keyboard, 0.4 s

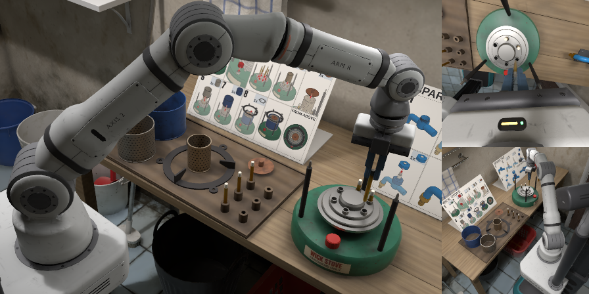R 339 660 815, 0 100 0, 93 0 -38, 8. Base. Camera 884, 2 60 80, 100 -4 0

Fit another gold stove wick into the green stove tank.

> d4 f12 s4 x8
